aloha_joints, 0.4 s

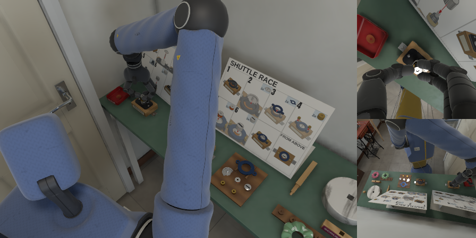R joints 137 -6 -124 99 -43 40 -90, 658 223 69, 0 0 -100, 31 -95 0, 5, tips 0 -16 158, 15 10 160, -15 13 160. Torso joints 456. Base. Camera -47 -351 930, 57 32 -76, 42 -90 -6
[2.399, -0.106, -2.164, 1.725, -0.758, 0.706, -1.579, 0.03, 0.000, -0.016, 0.158, 0.015, 0.010, 0.160, -0.015, 0.013, 0.160, 0.456, 0.000, 0.000, 0.000]

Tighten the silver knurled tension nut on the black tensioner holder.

[2.309, -0.062, -2.052, 1.700, -0.943, 0.660, -0.817, 0.00, 0.000, -0.012, 0.157, 0.015, 0.006, 0.158, -0.015, 0.010, 0.158, 0.455, 0.000, 0.000, 0.000]
